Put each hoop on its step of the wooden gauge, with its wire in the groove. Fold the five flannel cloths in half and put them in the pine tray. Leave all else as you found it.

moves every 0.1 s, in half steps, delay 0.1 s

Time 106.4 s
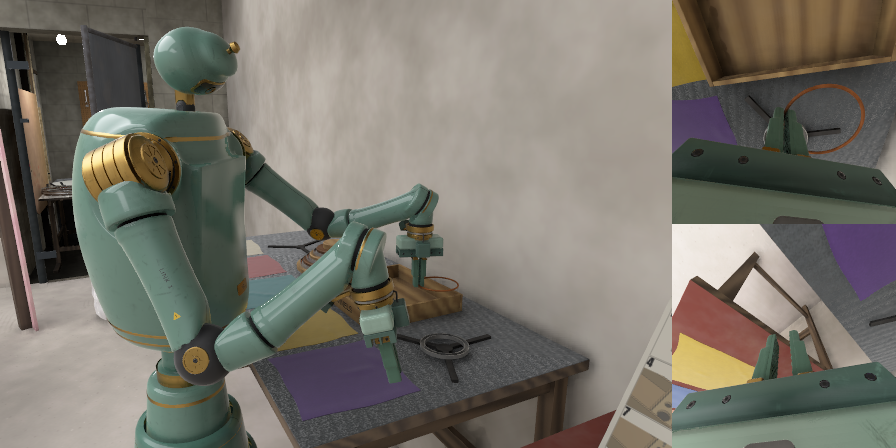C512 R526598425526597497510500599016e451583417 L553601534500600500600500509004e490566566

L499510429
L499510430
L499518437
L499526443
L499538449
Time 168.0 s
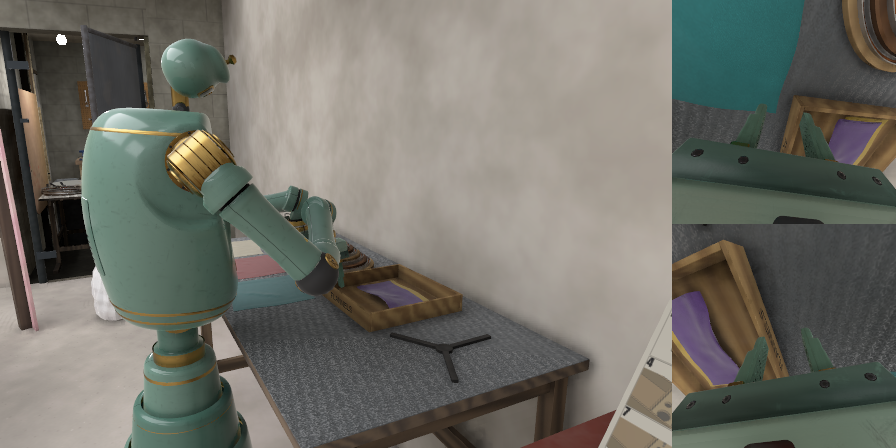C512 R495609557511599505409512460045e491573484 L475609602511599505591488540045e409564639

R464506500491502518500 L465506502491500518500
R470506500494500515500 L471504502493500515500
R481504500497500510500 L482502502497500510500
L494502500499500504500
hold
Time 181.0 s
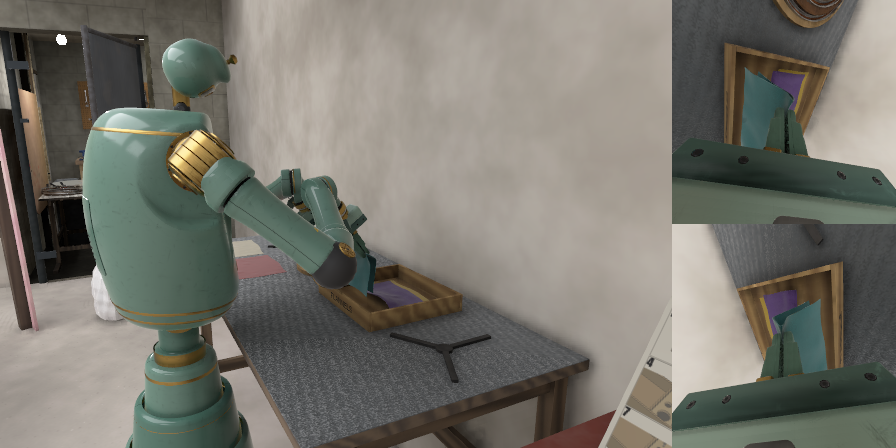C512 R520583552553580526428559464002e500565471 L499583595553581526572441536002e424561633

R546502522504498492500 L546502522504500492500
R551502525504498492500 L549502525504500492500
R554502528506500492500 L554502528504500492500
R557504529506500492500 L557504529503500490500
R558506528504498492500 L558504528504500492500
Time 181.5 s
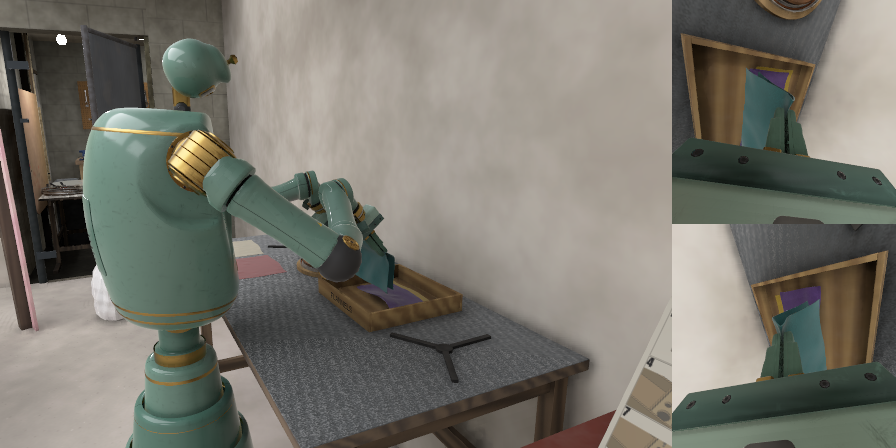C512 R533584559558576529432564466002e502562473 L512584602557577529569436534002e427559633

R559504530504498494500 L559506530502500493500
R561506530 L561508530502500495500
R562508532502500495500 L562508532502500495500
R561512530502500495500 L559510530502500495500
R556512527502500495500 L557510529
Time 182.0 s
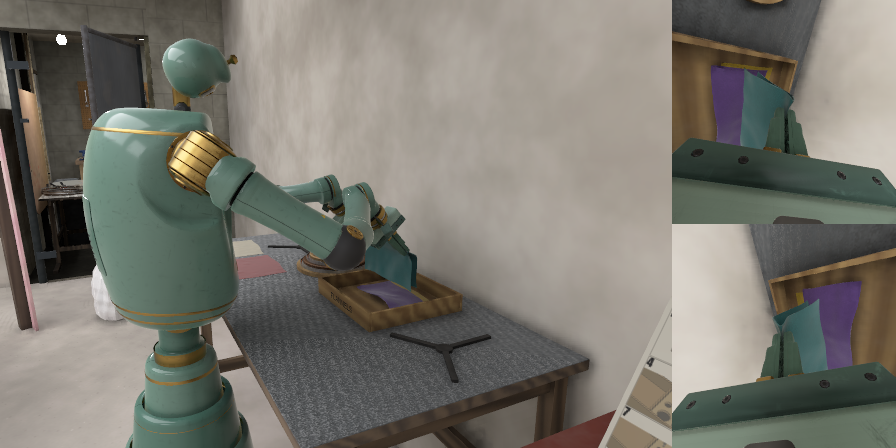C512 R551586568561573531435569467002e505557481 L530586611561573531565431533002e435555629

R551512525 L551514525501502496500
R546516522502500495500 L546516522501500496500
R538522519 L536522519501500496500
R531526515 L531524515
R525528512 L525528512
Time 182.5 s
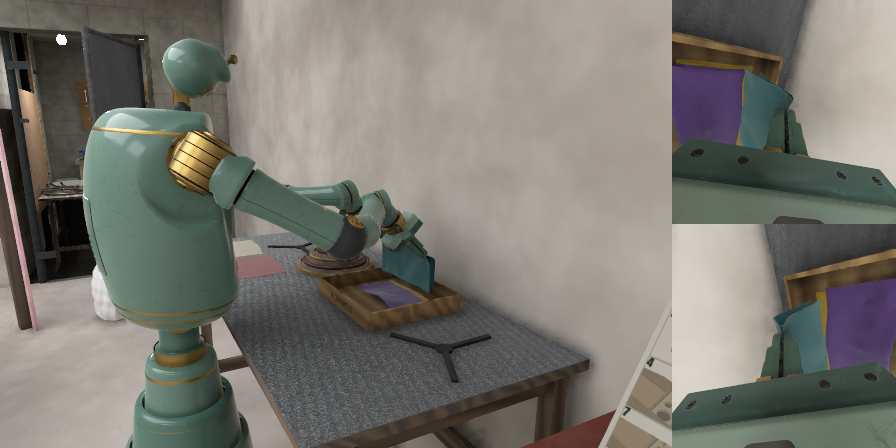C512 R563590573563571531437571468002e505555487 L541590616563571532563430532002e439554626

R518528509 L518528511
R505522502 L505522502
R492516496 L492516496
R487514492 L485514493
R484516491 L482516491
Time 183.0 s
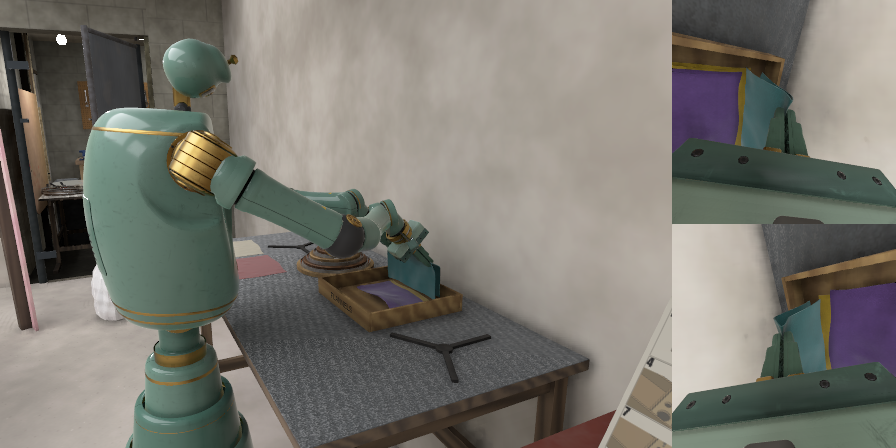C512 R566597575563570532437571468002e504556490 L544597618563571532563429532002e440555623

R482520491 L482520491
R480522490 L482522491
R480522490 L480522490
R480522490 L477524489
R477524489 L478524491e487510505
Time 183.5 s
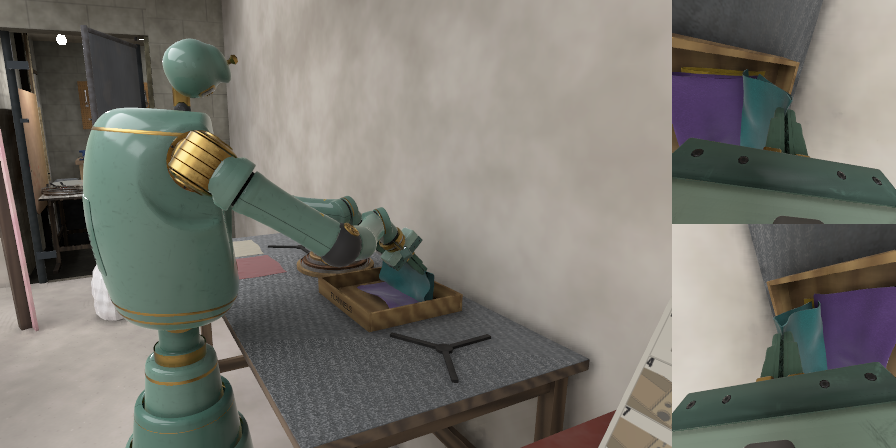C512 R562602573564570532437571468002e502559487 L540602616563571531563429532002e437558624

R476524487 L477526489e487510505
R475526488 L476524487
R475526488 L475524488
R475526488 L475524488
R475524488 L475526490
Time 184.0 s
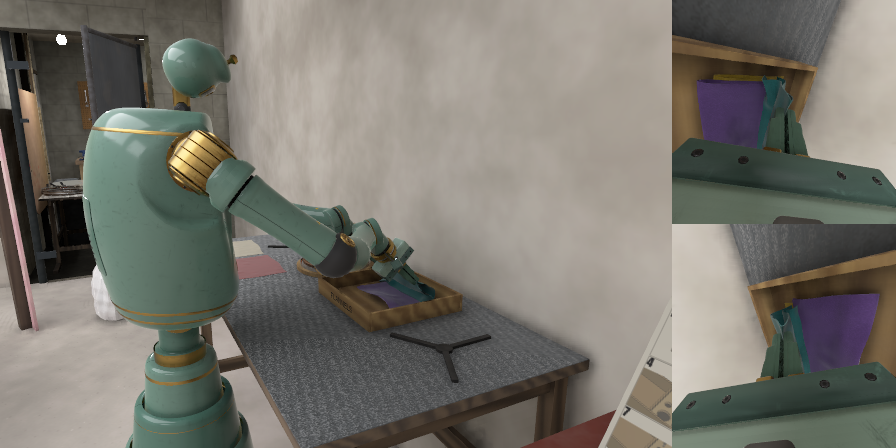C512 R555609569563571532437571468002e499565482 L533609612563571531563429532002e432563625

R475524488 L475524488
R475522488 L475522488
R475522488 L475520488
R476520487e497508484 L475520488
R476518487e497506484 L476520487
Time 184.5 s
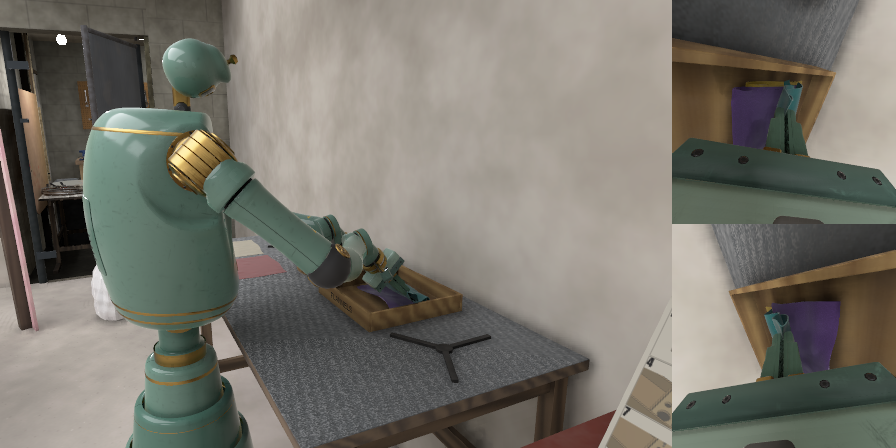C512 R549615566563570532437571468002e497568479 L527615609563571531563429532002e428566625

R477516489e493508486 L477518489
R480514490e490510489 L480514490
R480514492 L480514490
R482512491 L483512493
R487510492 L485510493
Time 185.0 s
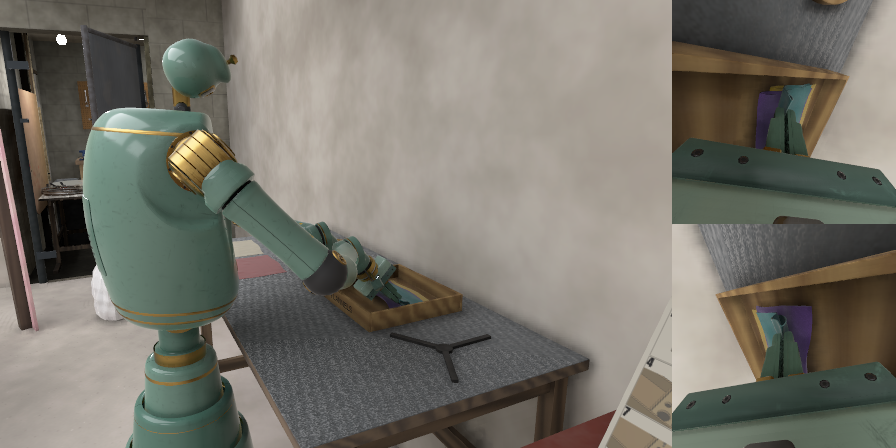C512 R542620563564571532437571468002e494571475 L521620606563571531563429532002e423569625

R492506494
L497502499503500501500
hold
L500500500500500500500
hold
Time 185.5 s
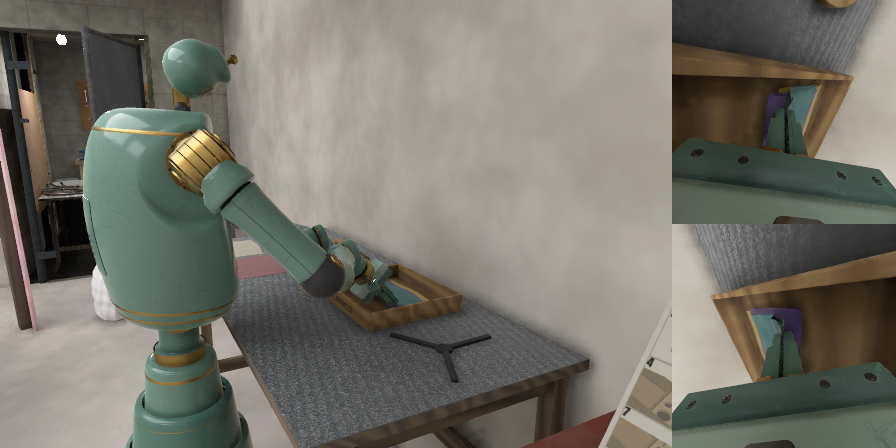C512 R541621562564571531437571468002e494571474 L519621605563571532563429531002e423570625

hold
hold
hold
L500500500
R502498499 L502500499
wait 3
R495500498 L496500499
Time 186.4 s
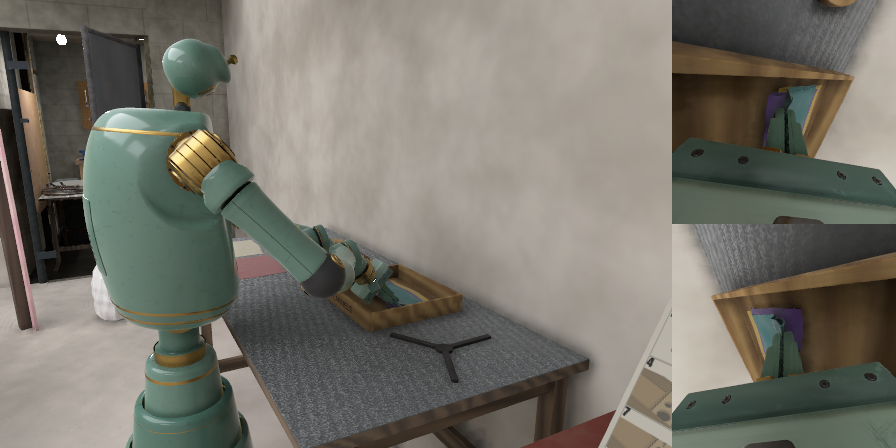C512 R541621562564571532437571468002e494571474 L520621605563571532563429532002e423570625

R492500496 L492500496
R492500494500498500500 L490498497
R492500494501498502514 L490498497500500500514
hold
hold
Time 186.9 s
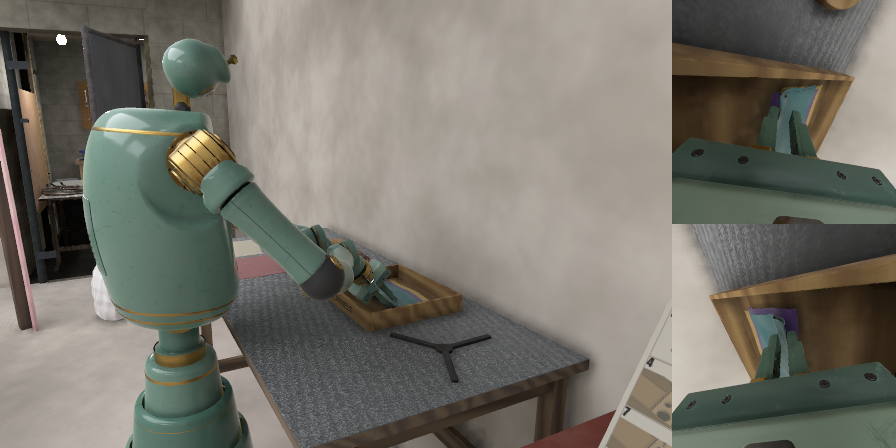C512 R539621561563571532437570468016e494572473 L518621605563571532563429532016e422571625

hold
R499498498 L499498498
R492494494 L492494494
R484488491 L482488491
R477482489 L477482489
R473478488 L475476488
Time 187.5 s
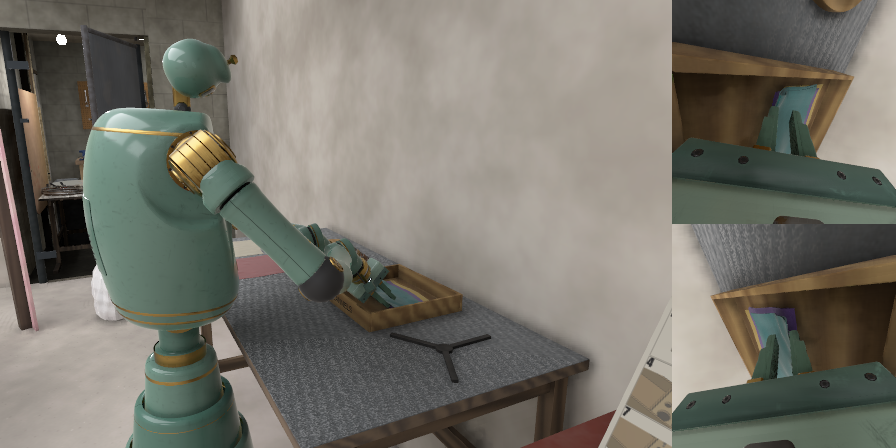C512 R537619560563571532437571468016e493572471 L515619603563571531563429532016e420571626

R473474488 L474474486
R475472488 L474472486e488500508
R475470488 L476470487e490498508
R477470489 L478470491e491500505
R482472491 L480474492e492500503
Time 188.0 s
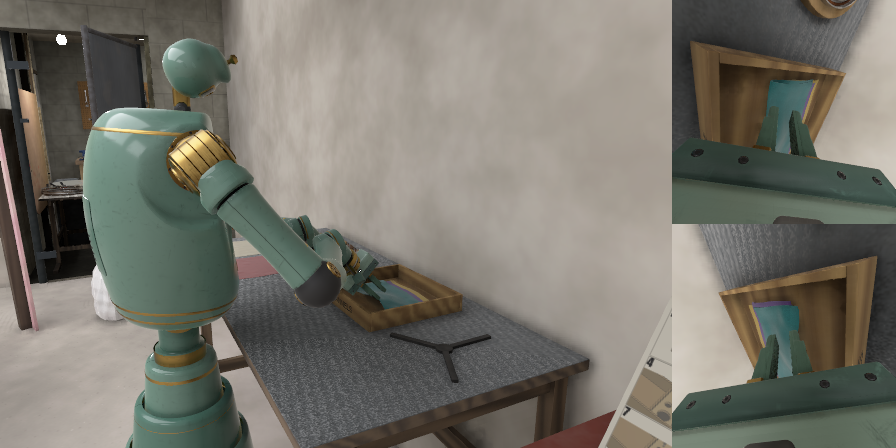C512 R530611557563571533437571468016e492573466 L508611600563571531563429532016e416571628

R487478494 L487478492e496500501
R492488496 L492488496
L497496499
hold
hold
hold
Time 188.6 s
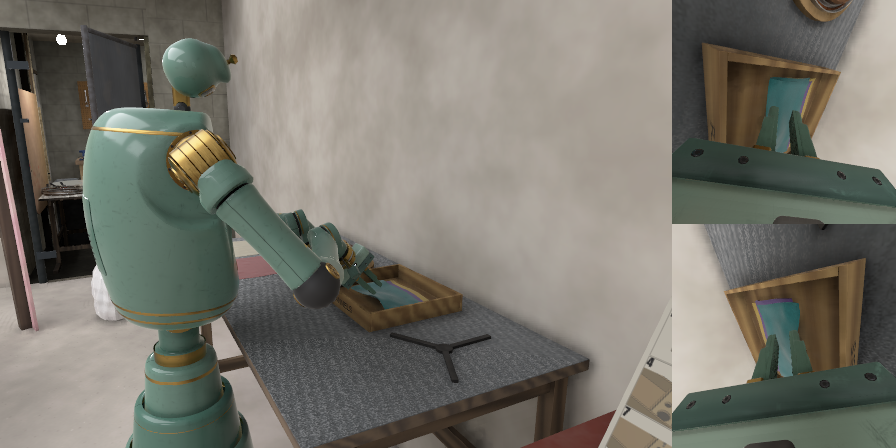C512 R528608556563571532437570468016e492573465 L506608599563571532563429532016e415571628

hold
R490498501498502505529 L489498499498500505529
R479496501493502511500 L477496502495500510500
R468494500491500516500 L469496502493500515500
R465494502491500518500 L467496503491500518500
R461496503490500520500 L463496502491500522500
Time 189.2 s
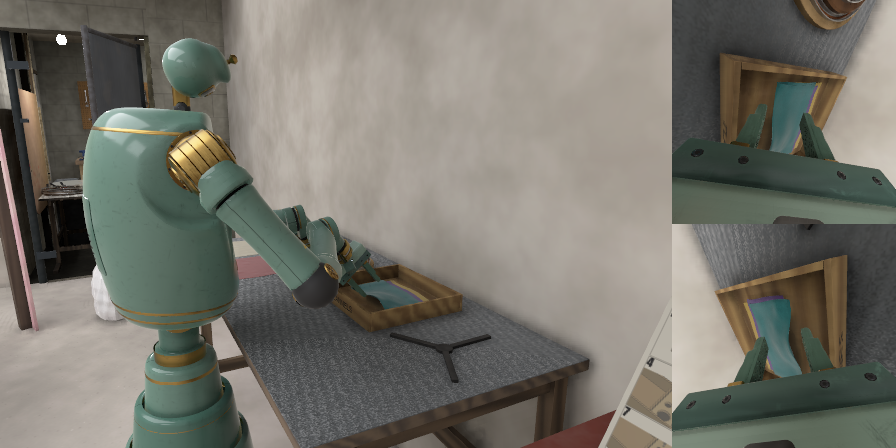C512 R522607556555579528430562465045e490574469 L500607599556578528570438535045e413571630

R458498502489502523500 L458496502489500523500
R454496503487502524500 L454498503488500525500
R452498502486500526500 L453498504488500525500
R452500502486500526500e492506532 L453500504486500526500
R452502502488502525500e492504532 L452502502486500528500
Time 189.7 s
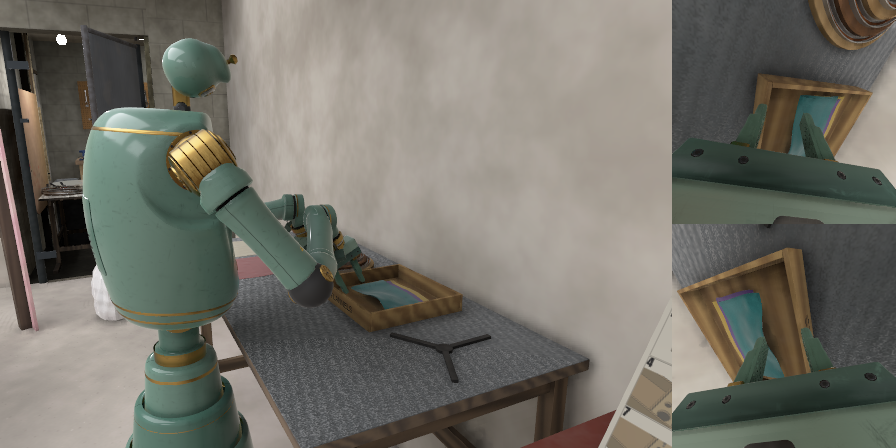C512 R510607556536591518418540459045e488577477 L488607600537591518582459540045e411569633

R450504502488502525500 L451504504486500528500
R452506502486502526500 L453504504488500525500
R454508501485502524500 L454506503488500525500
R456508500489500523500 L456508502488500525500
R458508500491500522500 L458510502489500523500
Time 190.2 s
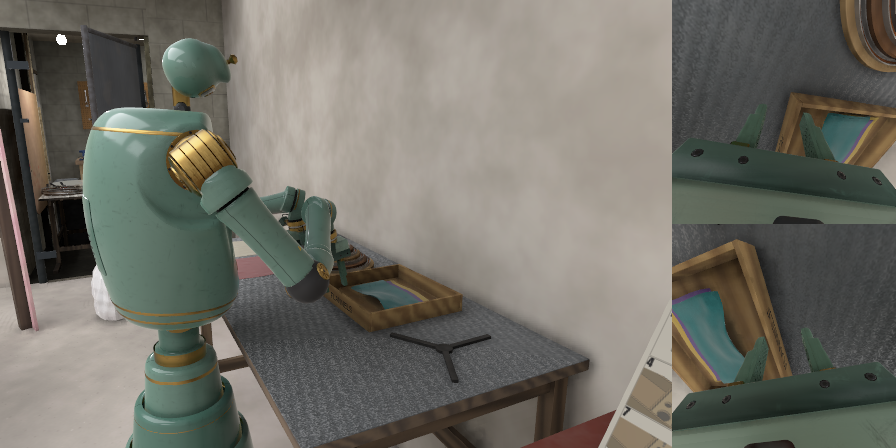C512 R498608557517598508412518457045e486577483 L477608601517598508588481543045e409566637

R462510500490502520500e513488514 L460510501490500520500
R466508501489502518500e519482512 L467508503491500518500
R475506500493500515500e518484509 L473506503493500515500
R485504501496500508500 L485504501
R493502498499500503500
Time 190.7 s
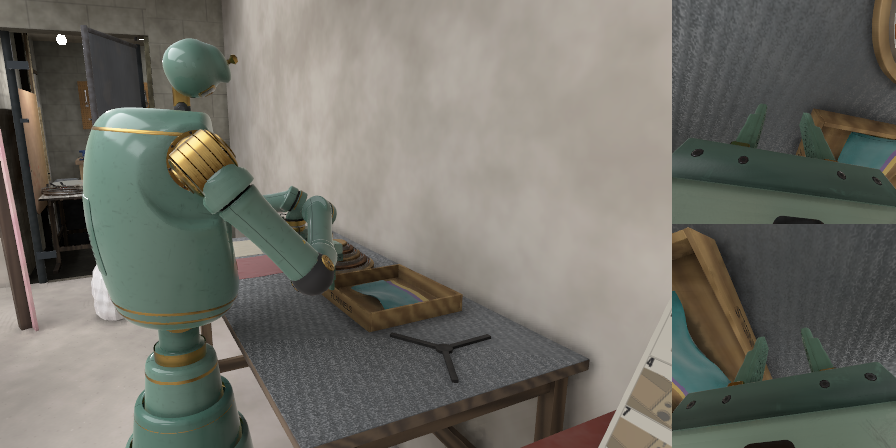C512 R490610557501600500410501457045e489574487 L468610601501600500590499544045e407564640

hold
hold
hold
B500502500
B499507500
R501500502 L498500501 B498513500
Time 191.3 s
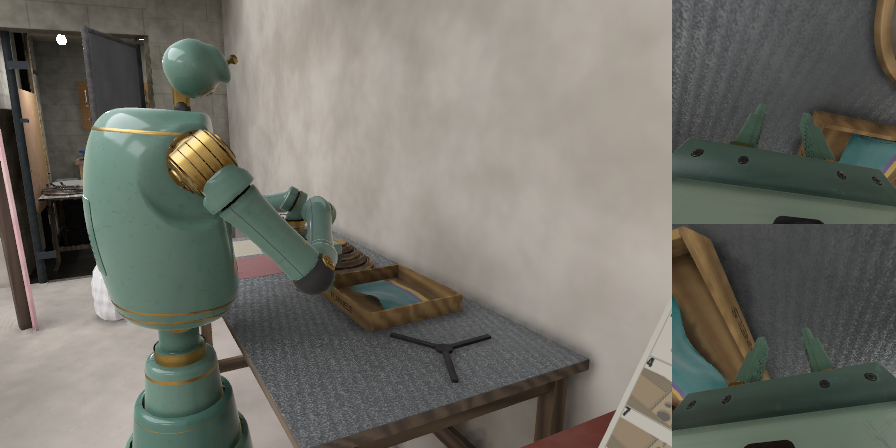C512 R489610558500600500410500457045e488574488 L468610602500600501590499544045e406564641

B497518500
B496523500
B495528500
B494533500
B493537501
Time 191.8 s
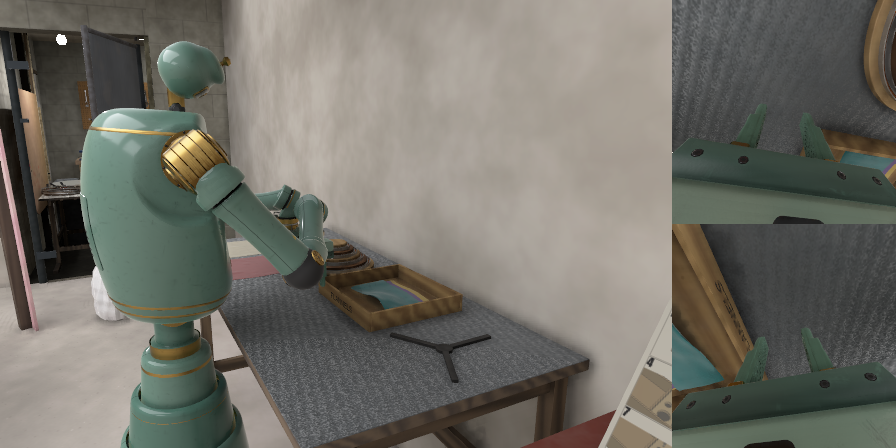C512 R481610569500600500410500457045e480574499 L460611613500600501590499544045e398564652

B493541501
B492544500
B492548500
B491550500
B491551501
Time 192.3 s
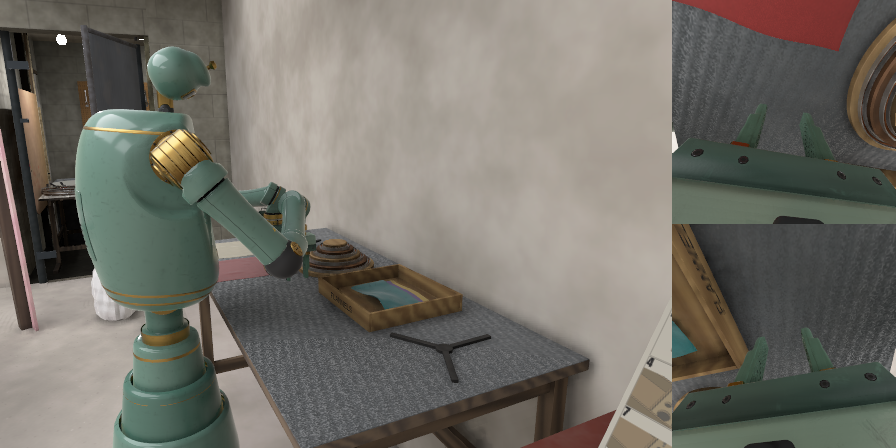C512 R467610589500600500410500457045e466574519 L445611633501600500590499544045e384564671

B490553501
B490554500
B491554500
B491553501
B491552501
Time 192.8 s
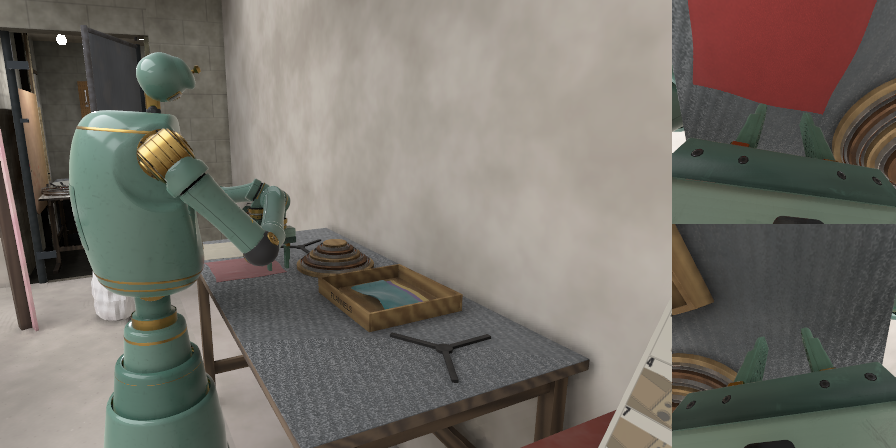C512 R452610610500600500410500457045e453574538 L430610654501600500590499544045e370564690

B491552500
B491548500
B492547500
B493544501
B493539501
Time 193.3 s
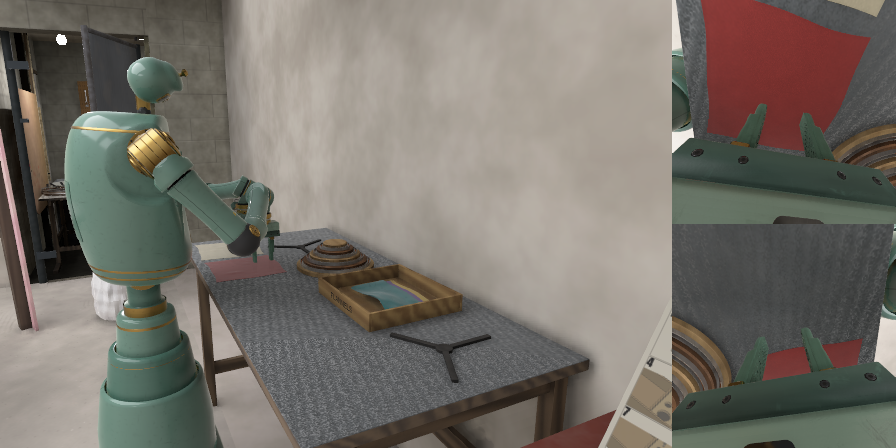C512 R435610634500600500410500456045e434574563 L413611678501600500590499544045e352564716

B493535500
B494532500
B495527500
B496522500
B497516500
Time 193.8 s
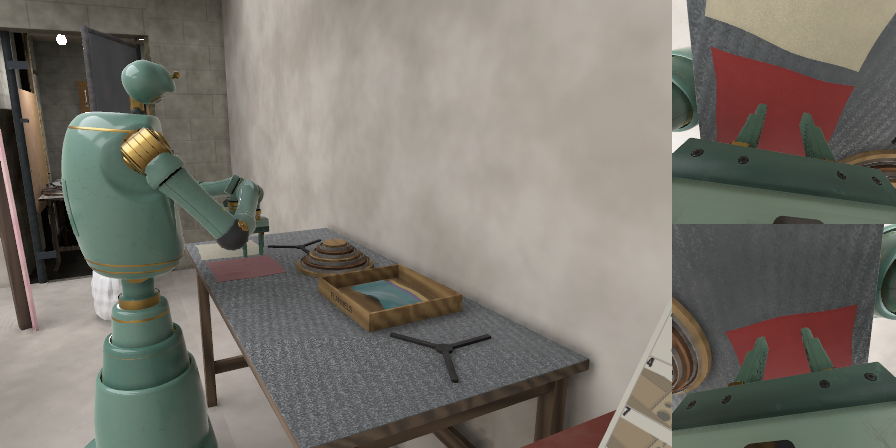C512 R425610647500600500410500456045e425574576 L403611691501600500590499544045e342564729

B498512500
hold
hold
hold
hold
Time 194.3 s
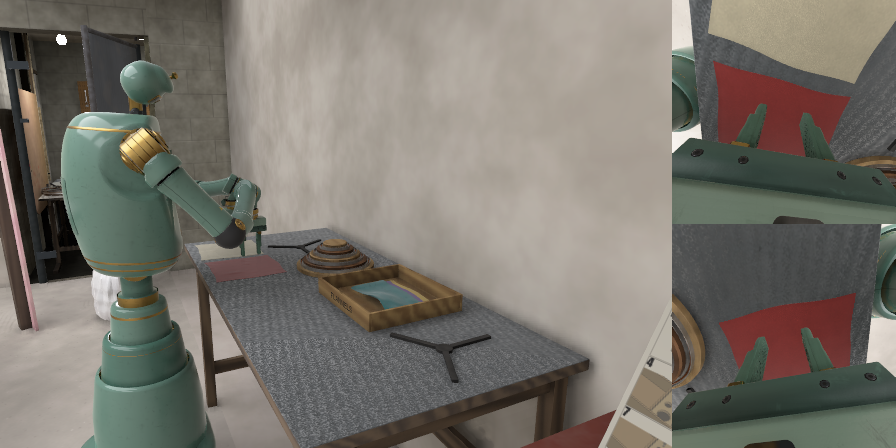C512 R424610649500600500410500456045e423574579 L402611693501600500590499544045e340564731

hold
hold
hold
hold
R500508500 L500508500
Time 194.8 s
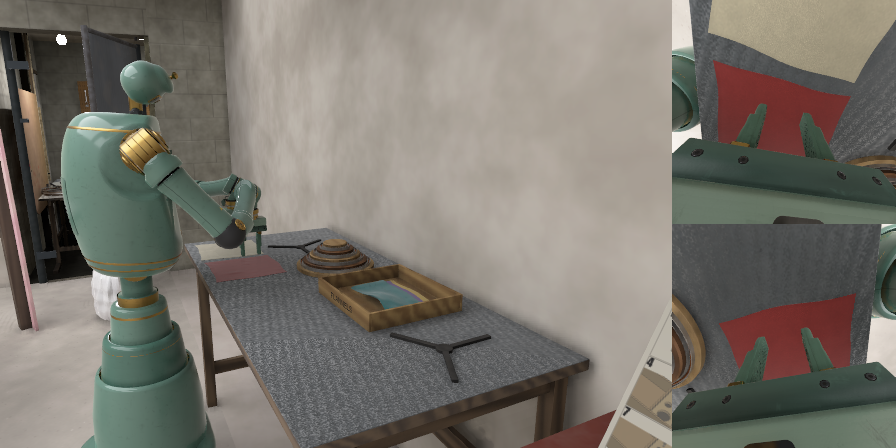C512 R424610649500600500410500456045e423574579 L402611693501600500590499544045e340564731

R500518500 L500520500
R500528500 L502528499
R498530501 L502530499
R498534501 L502534499
R500536500 L502536499500502500500
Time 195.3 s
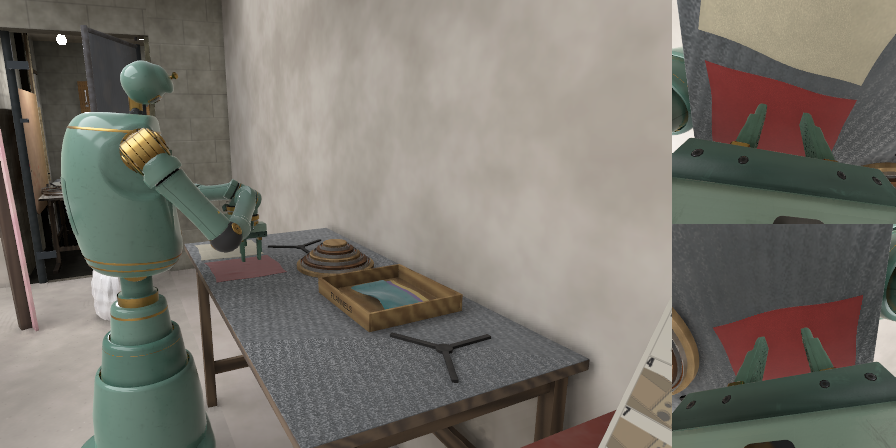C512 R424616649500600500410500456045e420577578 L402617693500600500590500544045e339566729

R500538500 L500538500
R500536500 L500536500
R500536500 L500536500
R500532500 L500532500
R500526500 L500528500
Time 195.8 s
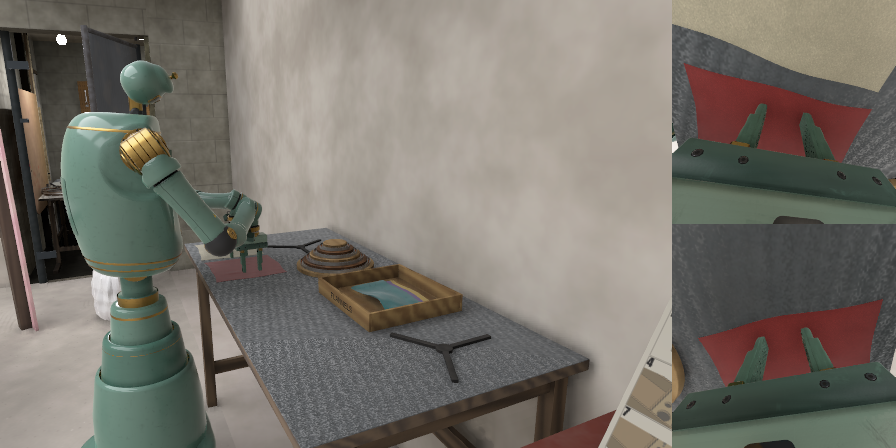C512 R424626649500600500410500457045e416580578 L403627693500600500590500543045e338570726

R500522500e487508498 L500522500500500500500
L500512500
R499506498
hold
hold
R500506500500500500490 L500504500500500500490
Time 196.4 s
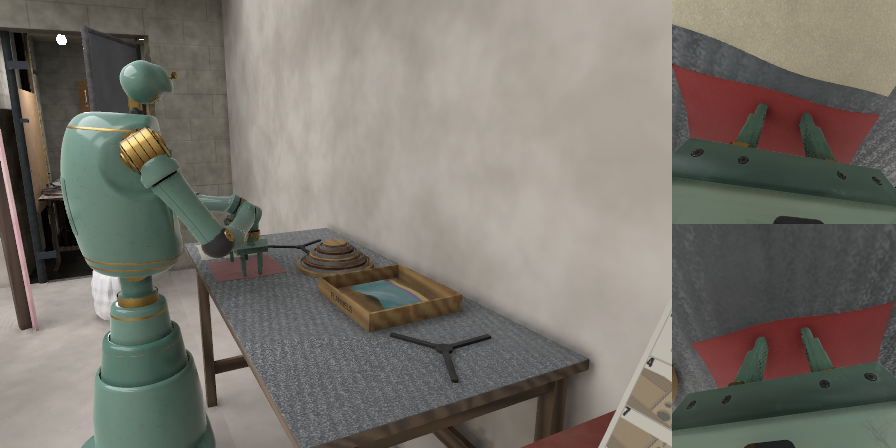C512 R424629649500600500410500456045e414581577 L403630693500600500590500543045e337572724

R500506500500500500490 L500504500500500500490
R500506500500500500490
hold
L500504500498500501492
hold
